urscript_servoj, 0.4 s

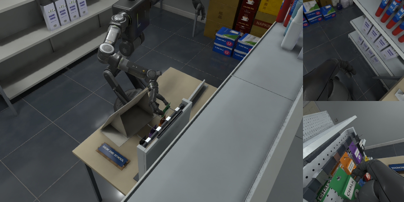R joints 80 74 -99 85 14 -58 171, 555 -633 274, 86 -16 -48, -19 -98 0, 45, tips 15 14 124, 24 74 125, 6 74 125, -10 42 56, -22 42 51. L joints 43 77 -21 119 82 -88 115, 419 333 372, 26 -68 -69, -42 -72 55, 63, tips 15 -7 124, 24 -86 126, 6 -85 125, -10 -40 66, -21 -39 60. Torso joints 376. Base. Camera 903 -1482 1279, -32 62 -71, 89 45 0
servoj([1.3962, 1.2981, -1.7311, 1.4870, 0.2477, -1.0167, 2.9798]) # right
rq_move(135) # right
set_thumb([0.015, 0.014, 0.124]) # right
set_index([0.024, 0.074, 0.125]) # right
set_middle([0.006, 0.074, 0.125]) # right
set_ring([-0.010, 0.042, 0.056]) # right
set_little([-0.022, 0.042, 0.051]) # right
servoj([0.7478, 1.3485, -0.3616, 2.0827, 1.4286, -1.5381, 2.0022]) # left
rq_move(87) # left
set_thumb([0.015, -0.007, 0.124]) # left
set_index([0.024, -0.086, 0.126]) # left
set_middle([0.006, -0.085, 0.125]) # left
set_ring([-0.010, -0.040, 0.066]) # left
set_little([-0.021, -0.039, 0.060]) # left
set_torso([0.376])
set_base([0.000, 0.000, 0.0000])

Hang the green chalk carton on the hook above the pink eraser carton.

servoj([1.4397, 1.2173, -1.7956, 1.3634, 0.2750, -0.9680, 2.9878]) # right
rq_move(174) # right
set_thumb([0.015, 0.026, 0.123]) # right
set_index([0.023, 0.068, 0.124]) # right
set_middle([0.006, 0.069, 0.123]) # right
set_little([-0.021, 0.041, 0.052]) # right
servoj([0.7549, 1.3460, -0.3604, 2.0816, 1.4309, -1.5457, 2.0022]) # left
set_thumb([0.015, -0.007, 0.125]) # left
set_torso([0.374])
